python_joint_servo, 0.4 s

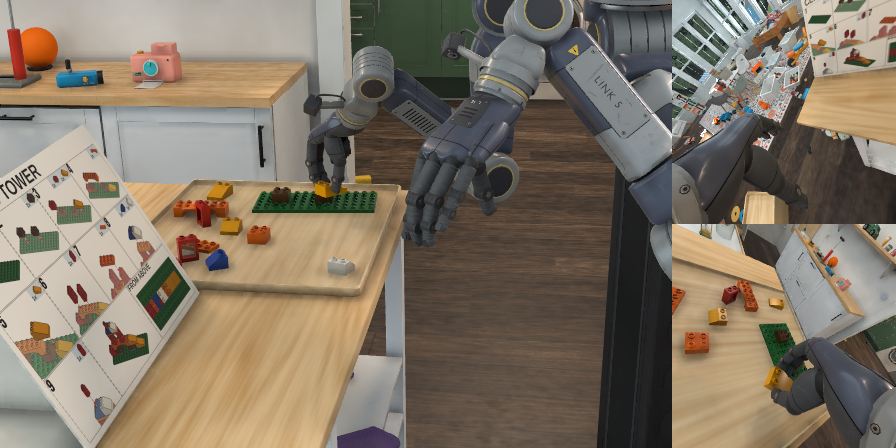R joints 21 8 -32 122 -35 -115 58, 373 -274 77, 0 0 -100, 39 -92 0, 25, tips 15 27 124, 24 67 126, 6 67 125, -10 43 56, -22 42 51. L joints 77 60 -51 131 50 -115 44, 369 345 232, 0 0 -100, -91 -42 -1, 96, tips 15 12 123, 21 -106 124, 4 -106 125, -13 -107 122, -28 -104 102. Torso joints 559. Base. Camera 714 1312 617, -20 -91 -36, -97 23 -4
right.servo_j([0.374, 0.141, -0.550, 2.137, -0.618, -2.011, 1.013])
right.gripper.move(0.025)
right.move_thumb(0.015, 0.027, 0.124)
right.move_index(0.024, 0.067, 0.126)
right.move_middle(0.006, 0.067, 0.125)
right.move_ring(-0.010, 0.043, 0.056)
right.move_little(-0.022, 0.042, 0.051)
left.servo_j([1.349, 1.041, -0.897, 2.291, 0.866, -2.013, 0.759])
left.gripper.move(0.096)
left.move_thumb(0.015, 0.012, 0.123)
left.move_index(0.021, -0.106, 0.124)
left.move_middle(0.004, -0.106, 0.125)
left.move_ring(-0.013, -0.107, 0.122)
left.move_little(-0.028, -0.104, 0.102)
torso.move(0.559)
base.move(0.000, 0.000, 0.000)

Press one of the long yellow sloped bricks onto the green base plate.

right.servo_j([-0.271, 0.130, 0.173, 2.121, -0.743, -2.010, 1.019])
right.gripper.move(0.011)
right.move_thumb(0.020, 0.065, 0.107)
right.move_index(0.020, 0.045, 0.118)
right.move_middle(0.005, 0.048, 0.117)
right.move_little(-0.021, 0.042, 0.051)
left.servo_j([1.348, 1.042, -0.896, 2.290, 0.867, -2.013, 0.760])
